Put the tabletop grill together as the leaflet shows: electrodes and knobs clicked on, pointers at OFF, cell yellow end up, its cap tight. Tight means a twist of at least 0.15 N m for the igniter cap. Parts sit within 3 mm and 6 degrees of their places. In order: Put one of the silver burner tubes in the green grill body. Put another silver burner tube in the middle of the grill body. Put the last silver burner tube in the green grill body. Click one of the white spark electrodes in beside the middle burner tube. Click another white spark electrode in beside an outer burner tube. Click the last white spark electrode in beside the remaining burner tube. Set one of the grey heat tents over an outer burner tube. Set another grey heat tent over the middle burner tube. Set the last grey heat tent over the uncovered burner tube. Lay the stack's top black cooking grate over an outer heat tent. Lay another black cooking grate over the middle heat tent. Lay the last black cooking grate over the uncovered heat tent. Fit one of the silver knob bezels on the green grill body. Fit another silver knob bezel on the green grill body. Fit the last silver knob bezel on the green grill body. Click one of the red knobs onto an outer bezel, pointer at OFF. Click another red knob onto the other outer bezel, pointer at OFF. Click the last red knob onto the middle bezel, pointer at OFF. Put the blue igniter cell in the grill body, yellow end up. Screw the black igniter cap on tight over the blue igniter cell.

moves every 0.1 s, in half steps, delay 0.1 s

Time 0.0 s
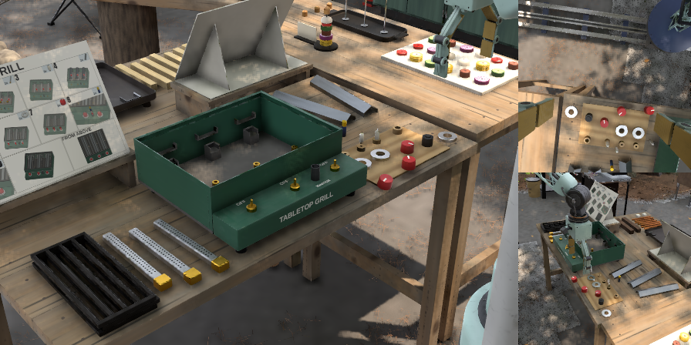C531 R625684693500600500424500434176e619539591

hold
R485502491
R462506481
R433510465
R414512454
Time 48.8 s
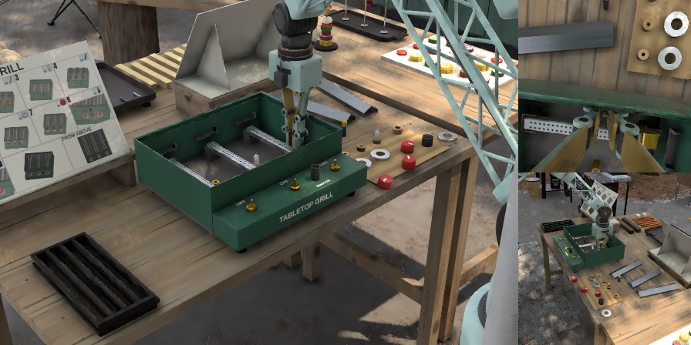C531 R520737700500600500565500424017e558578616

hold
R500502500
R500490500
R500472500
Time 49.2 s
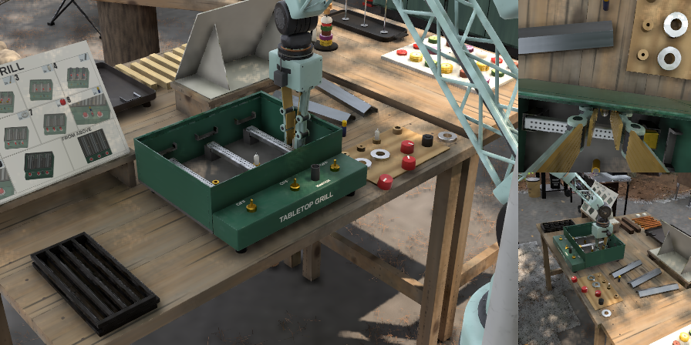C531 R520736700500600500565500424025e558578616

R500444500
R500420500
R502408501
R507408502
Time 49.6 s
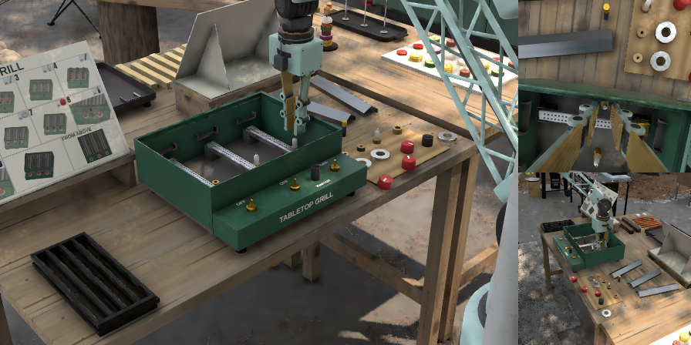C531 R520723700500600501565501424025e560572612

R517428510
R533448516
R551472524498500499508
R568494532
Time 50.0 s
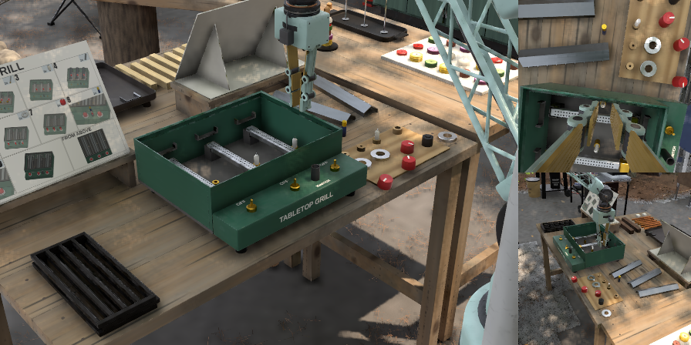C531 R525708702500600501566501424025e564565608

R580514538
R587526542
R589530543
R592530545
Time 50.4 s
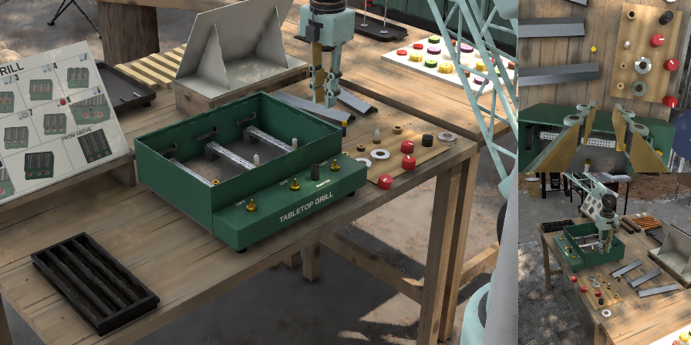C531 R542711710500600500566500425033e573567613

R591532543
R589536543
R587538542
R587542542
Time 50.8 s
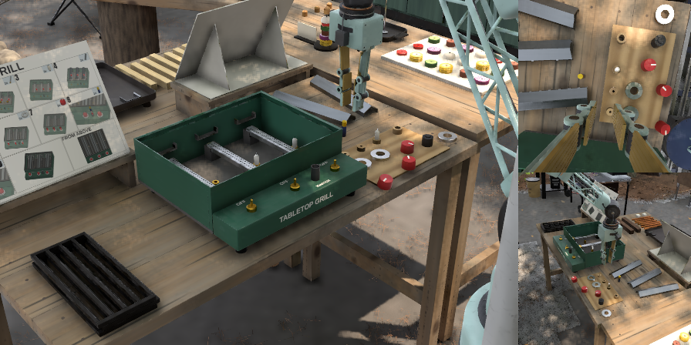C531 R564720721499600499566500425033e586574623

R579548536
R566552531
R547550523
R526544512
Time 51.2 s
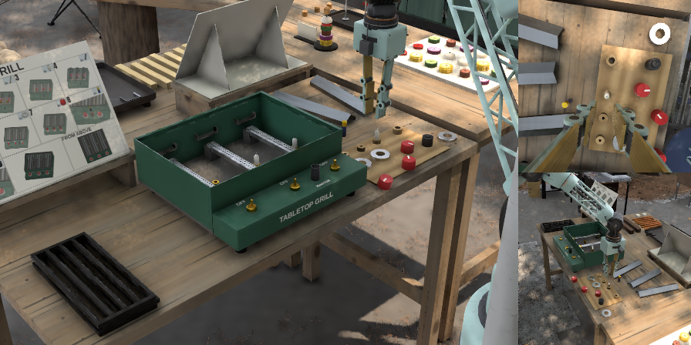C531 R578730728499600499566500425033e593583630

R509530504
hold
R500502500
hold
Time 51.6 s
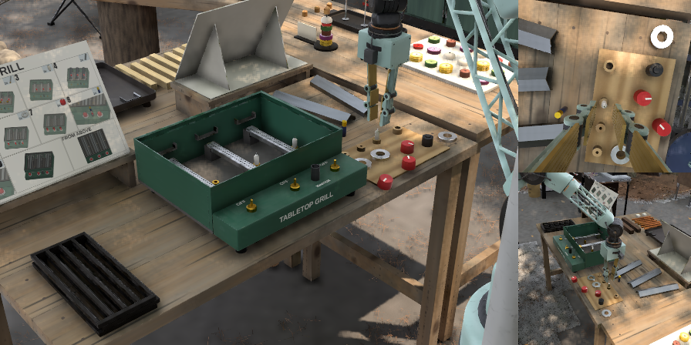C531 R580734728500600500566500424033e594584631

hold
hold
R498518500
R498536500
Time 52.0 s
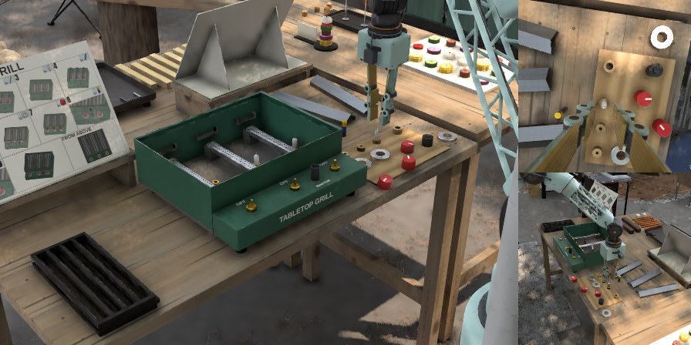C531 R579734728500600500566500424033e594584631

R500550500
R500546498
R500538500
R500528500
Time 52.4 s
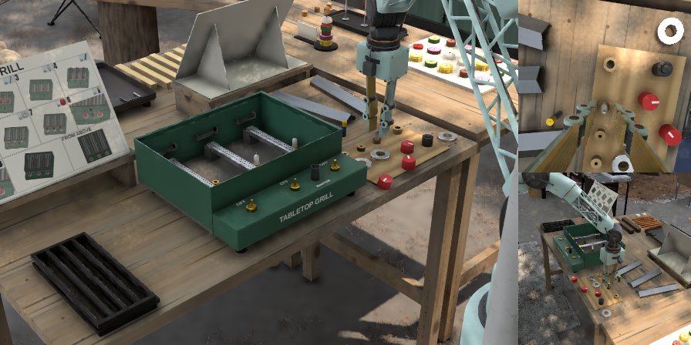C531 R579744728500600500566500424033e593589634

R500514500
hold
hold
R500498500500500500467
hold
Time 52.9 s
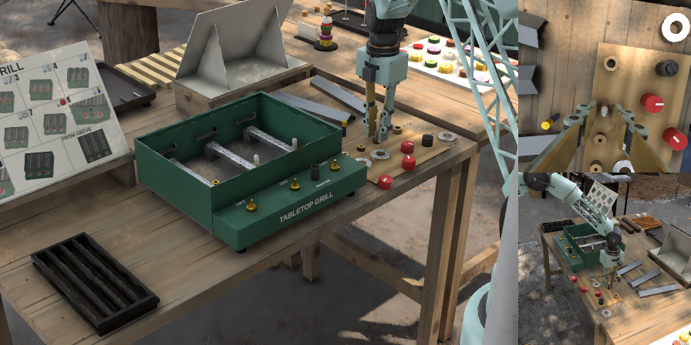C531 R579747728500600500566500424033e593591635

hold
hold
hold
hold
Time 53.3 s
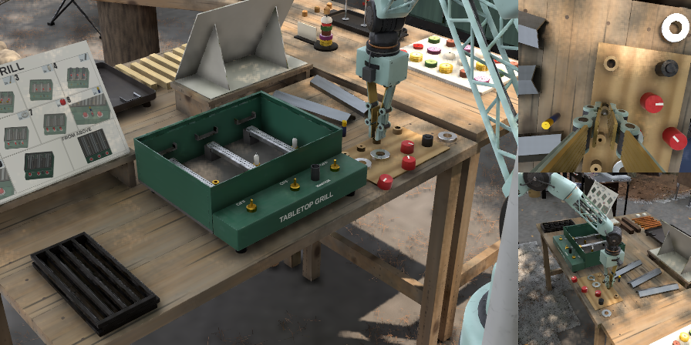C531 R579747728500600500566500424011e593591635

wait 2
R500484500
R500464500
R498438499
R495424495
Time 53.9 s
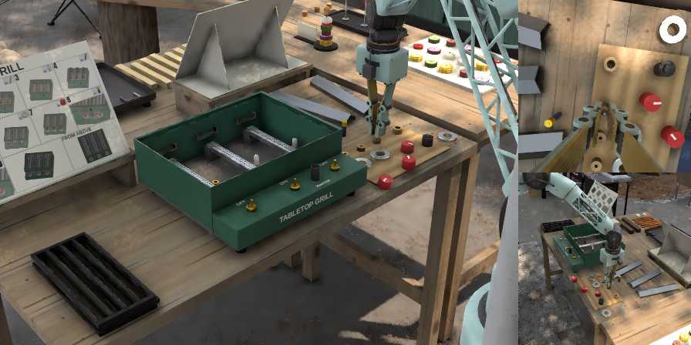C531 R579741728500600500566500424011e593587633

R485412489
R475408482
R461414475
R448424466
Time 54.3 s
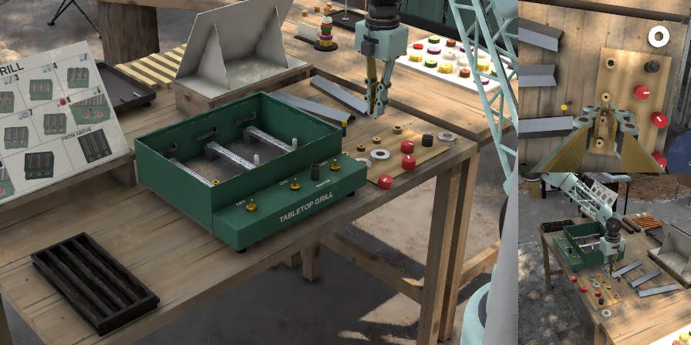C531 R575723726500600501566501425011e591575624

R433438457
R423446449
R418460444
R413470442
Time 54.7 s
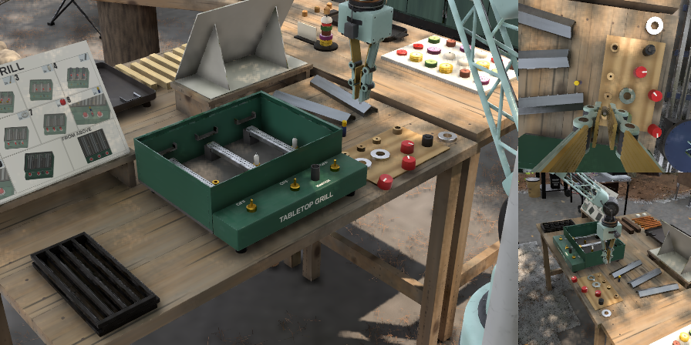C531 R563711718500600501566501424011e585567617

R409480441
R409486441
R409492441
R409498441
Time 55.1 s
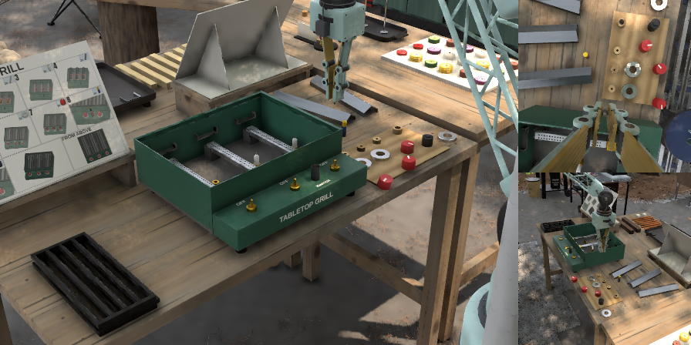C531 R544706705501600501566500424011e575560608

R409504441
R409504441
R410506438
R410510438
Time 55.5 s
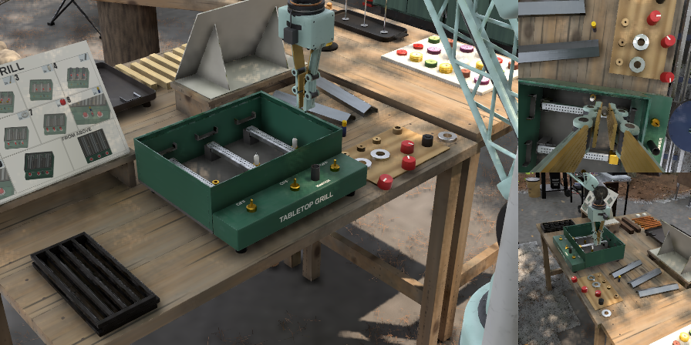C531 R521706690501600501566500424011e562557600

R409514441
R409516441
R411518440
R411520440
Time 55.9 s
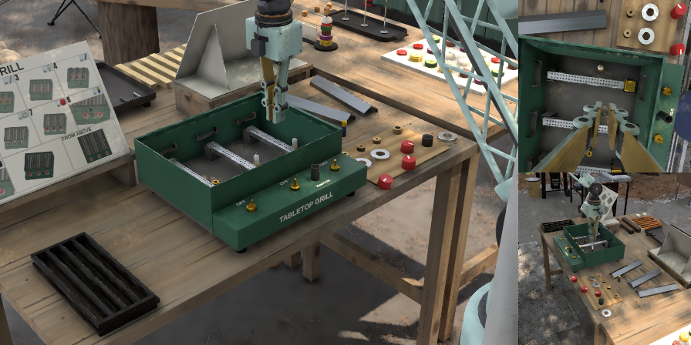C531 R504708679501600500566500424011e553557595

R411524442
R411530442
R416536445
R419546448
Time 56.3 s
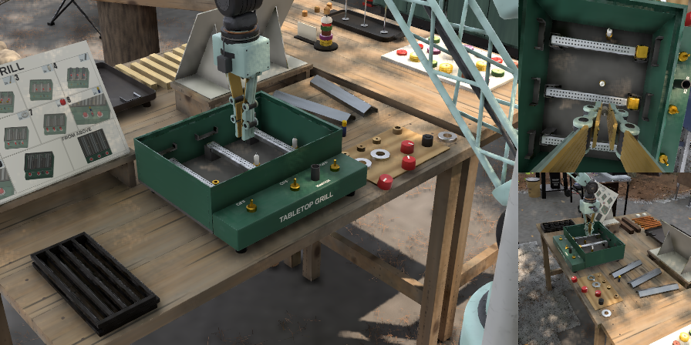C531 R483714665501600500565499424011e538561589

R433556457
R448560466
R470554479
R487542491
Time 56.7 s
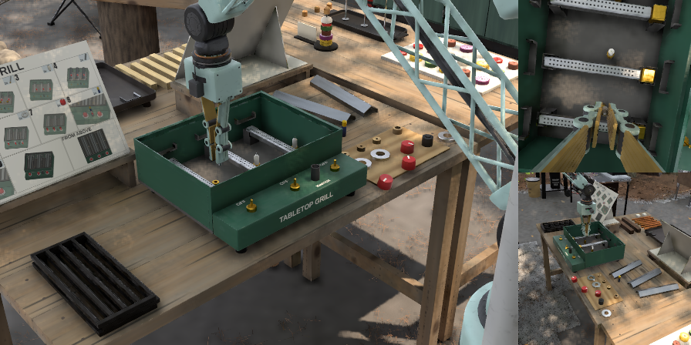C531 R469726656502600500566499424011e529568588

R498522499
R500508500
hold
hold
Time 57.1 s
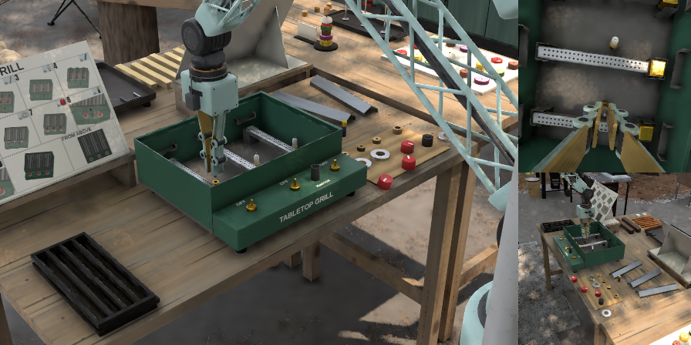C531 R469731656500600500566500425011e528569589

R500512500
R500522500
R500526500
R500520500
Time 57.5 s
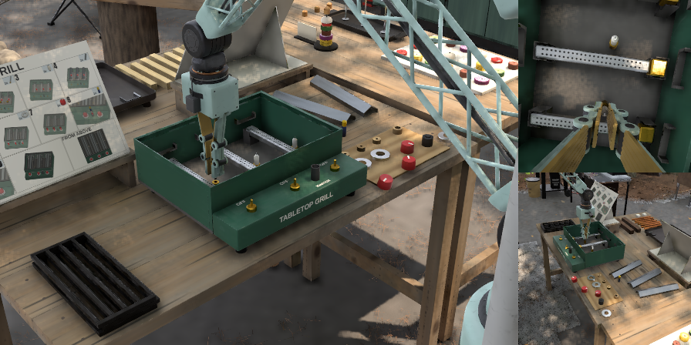C531 R468734656500600500566499424011e527571590

R500518500
R500520500
R500512500
R500508500
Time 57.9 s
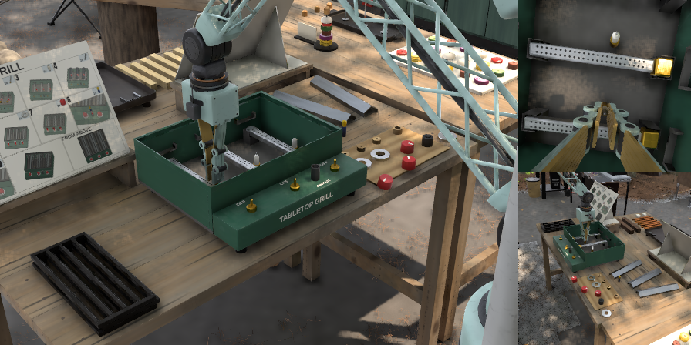C531 R469737655500600500566500424012e526573591

hold
hold
R500502500
R500498500
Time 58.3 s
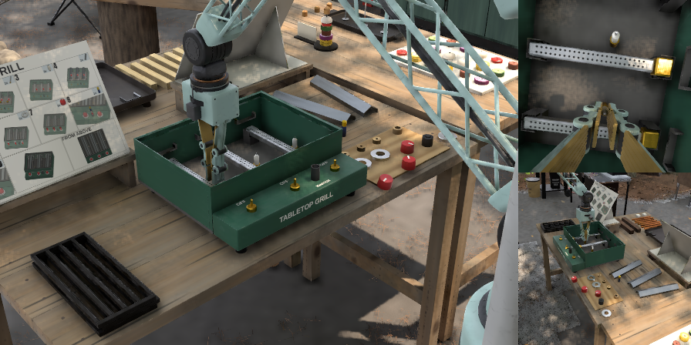C531 R469737655500600500566500424011e526573591

R500496500
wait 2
R500496500500500500514
R500496500500500500513
hold
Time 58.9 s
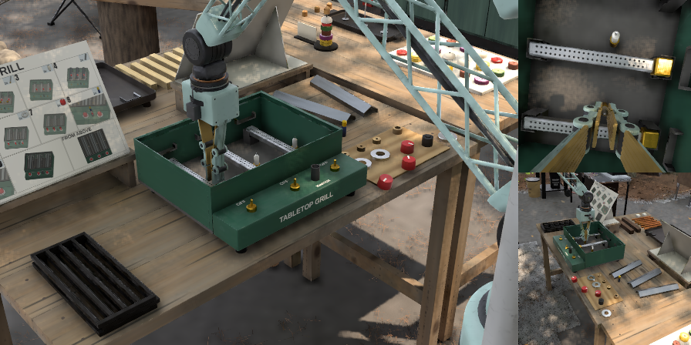C531 R469737656500600500566500424015e527572591

R500500500
R500490500
R500468500
R503450503500502500500
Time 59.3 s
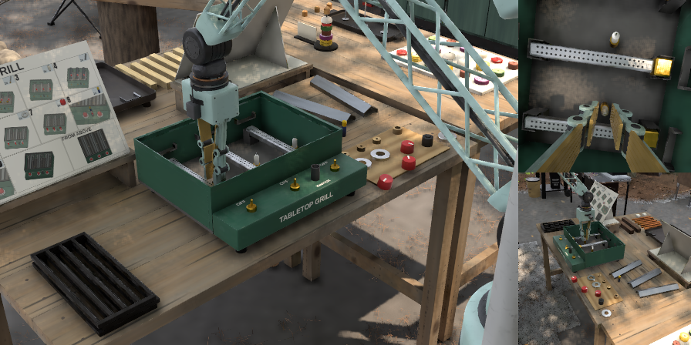C531 R468735656500600500566500424025e527571590

R507444513
R519444532500506500500
R533448558500512500500
R543456580500522500540
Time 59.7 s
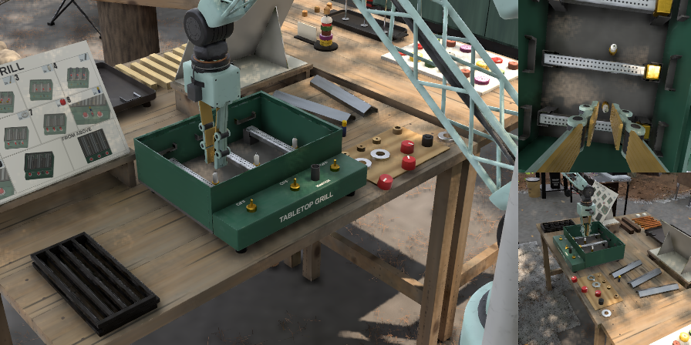C531 R471723660500600501563501422025e533566590

R550464591498530500540
R553470594500536498540
R553474594500536498540
R553478594502538500537
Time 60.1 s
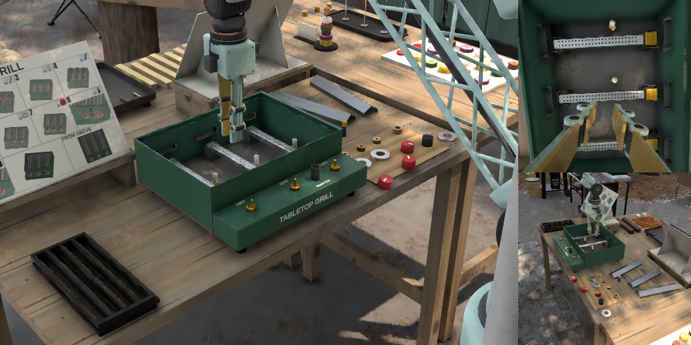C531 R481715677500600500547500412039e539568597

R555482595502538500500
R553482596502538500500
R552484598502538500500
R553484596502538500500
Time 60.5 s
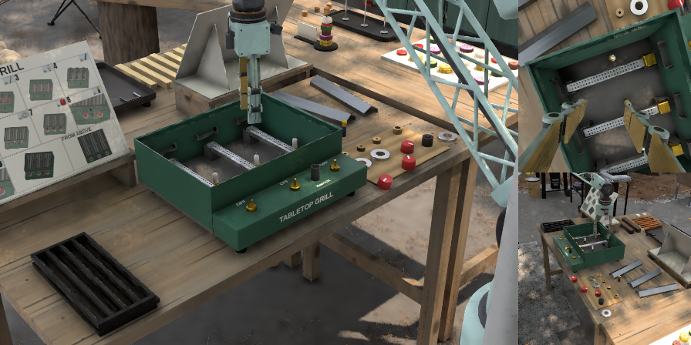C531 R493710700500600499517499401076e548576610

R553484596504538499500
R553486596504536499500
R554486598504536499500
R553492596504538499500
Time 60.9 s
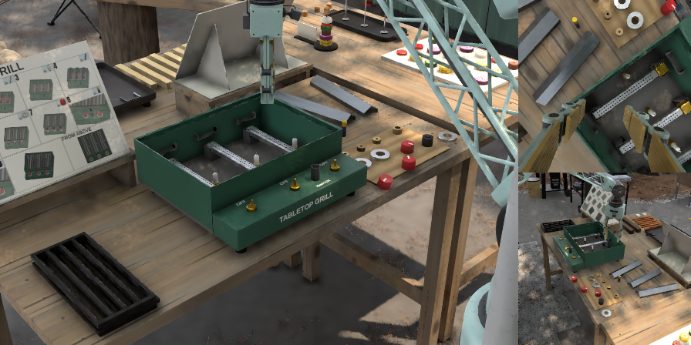C531 R505706720500600499489499401076e554587621

R552504592502536500500
R546522585502534500500
R542542576504532499500
R532562560504532499500
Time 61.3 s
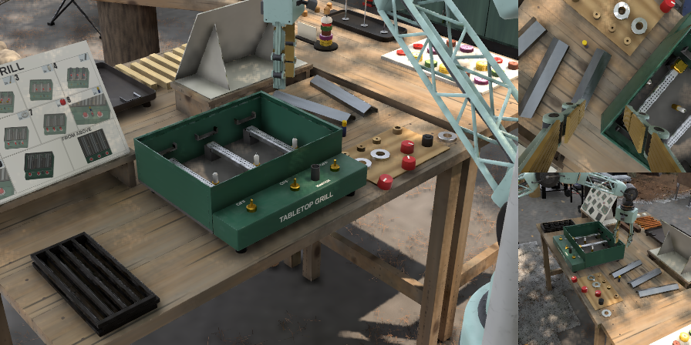C531 R516707739500600498463498407076e559605633

R524580547504532499500
R515594535504526499500
R509598520504520499500
R505586513504514499500
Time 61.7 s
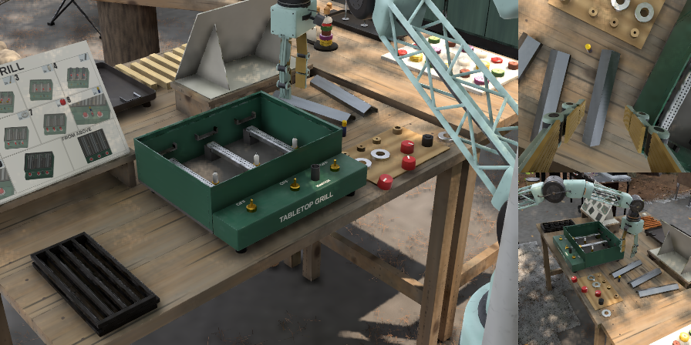C531 R521724747500600499445499417076e561621640

R501564506
R499538502502502501500
R498514500
R500502500
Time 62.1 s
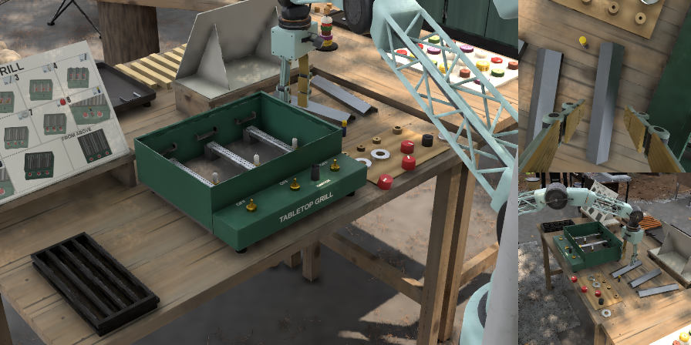C531 R521736749500600499440499420076e560625641

hold
hold
R498520500
R499542502
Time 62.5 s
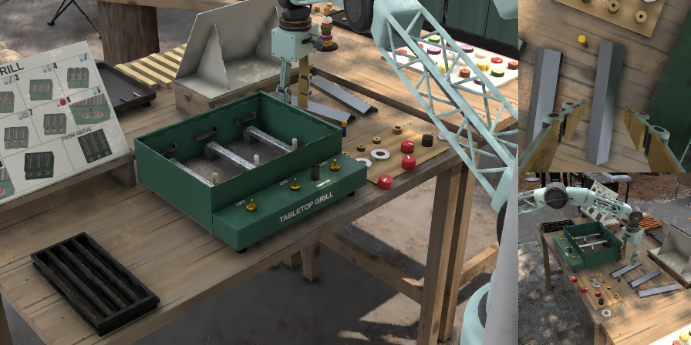C531 R521736748500600500440500420076e561624641

R499560502
R498558500
R498546500502500500500
R500534500
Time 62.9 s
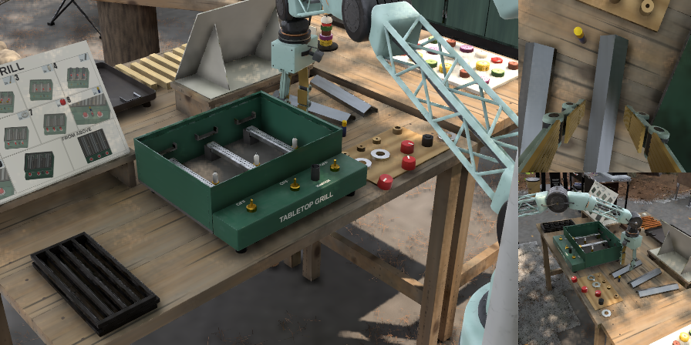C531 R521747749500600499440499420076e560631642

R500516500
R500506500
hold
R500500500500500500460
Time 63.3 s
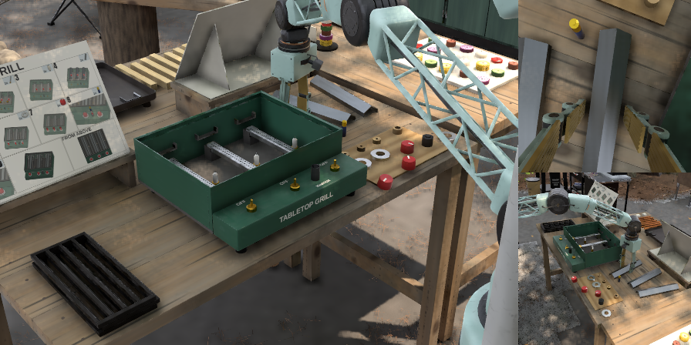C531 R521751749500600500440500420076e559632643

R500502500500500500460
R500500500500500500460
R500498500500500500460
R500500500500500500460
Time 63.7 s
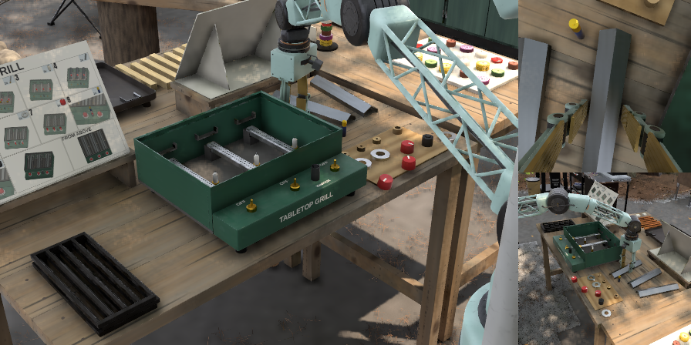C531 R521751749500600500440500420055e559632643

R500500500500500500490
R500500500500500500490
R500500500500500500490
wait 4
R500478500
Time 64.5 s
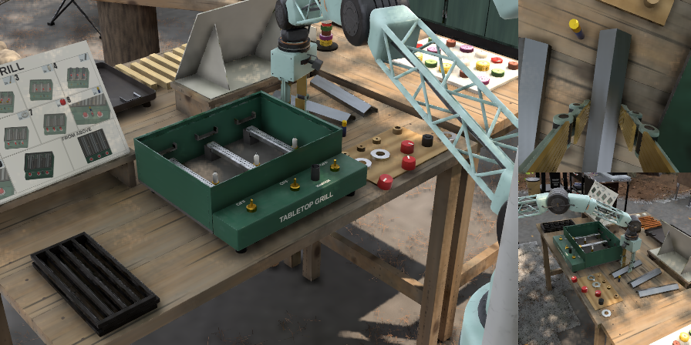C531 R521751749500600500440500420055e559633643

R500450498
R499416494500502500500
R498398492500506500500
R498390484498508500500
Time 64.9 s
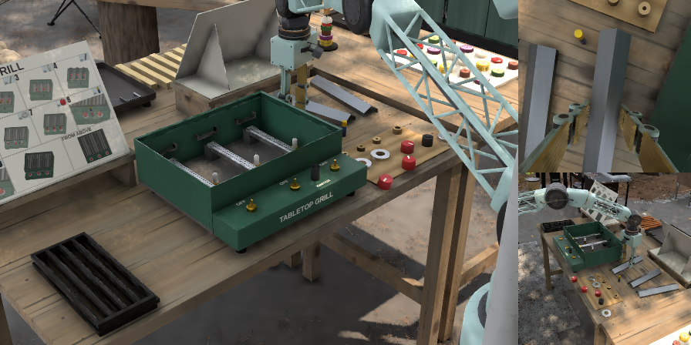C531 R521736748500600501439501421055e560622640

R496390474498508499500
R493402465498508499500
R489410455498508499500
R486422446498508499500
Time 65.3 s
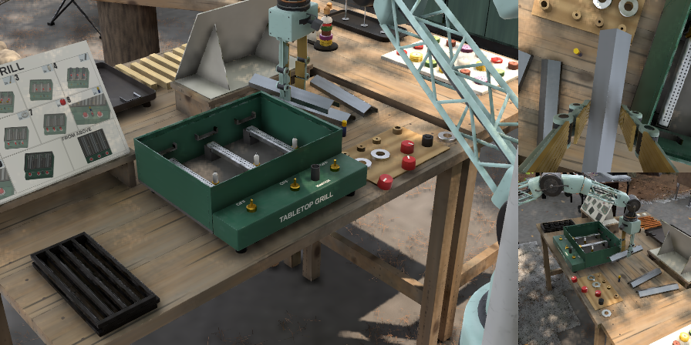C531 R519715741500600501434501425055e561603633

R484434436498506499500
R484448428496506499500
R482458420496508499500
R478470406496508499500
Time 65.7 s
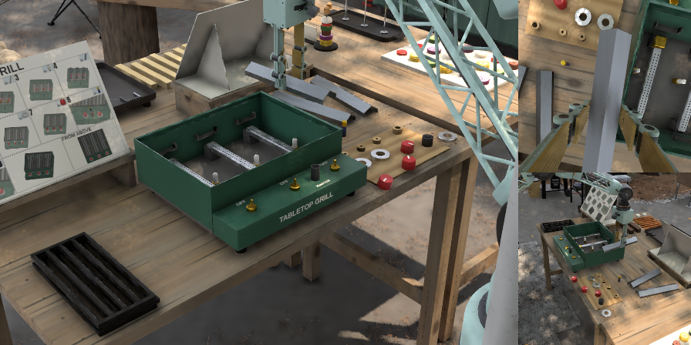C531 R516705728500600501430501428055e560588624

R475478395498508499500
R478490398498508499500
R481504410496508499500
R484524430494506500500
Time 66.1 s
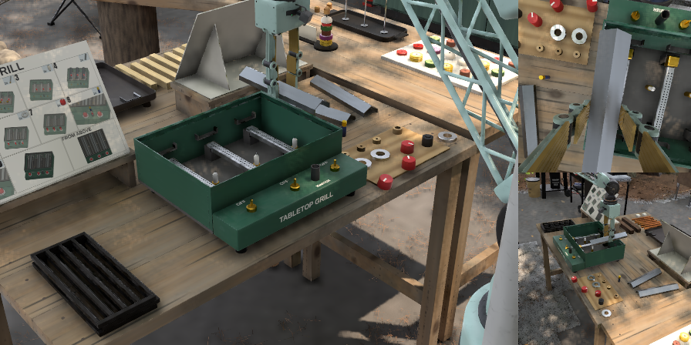C531 R511702705500600502426502433055e558567607

R487538448
R492544469496502501500
R497540486
R501524496
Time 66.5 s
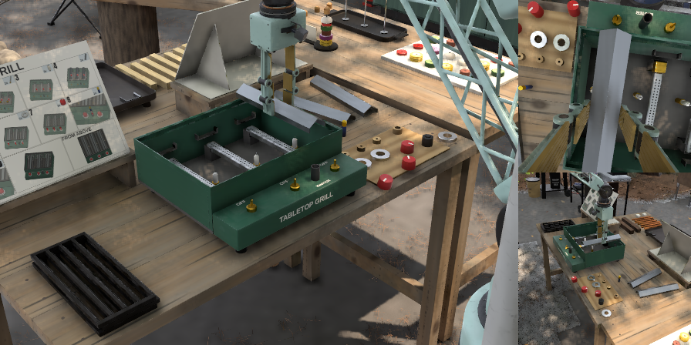C531 R509711697500600500424500435055e556567606

hold
hold
hold
R498520500
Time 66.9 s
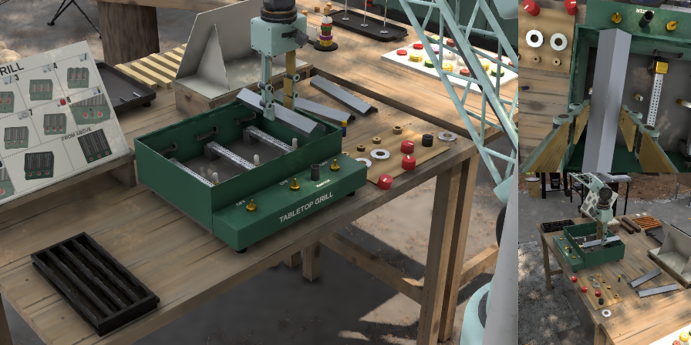C531 R509712697500600500424500435055e556567606

R498540500
R499554502
R500550500
R500538500
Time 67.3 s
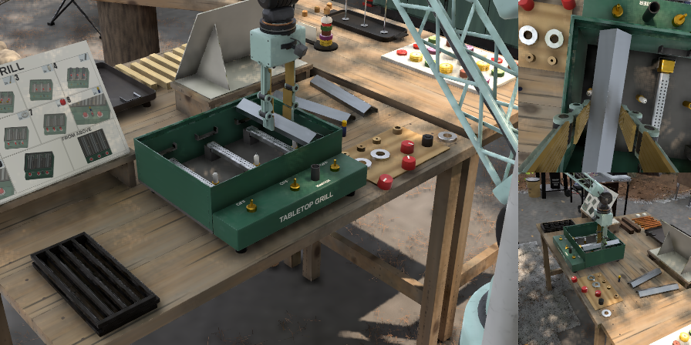C531 R509721697500600500424500435055e554572610

R502530500
R502522500
R500518500
R500510500
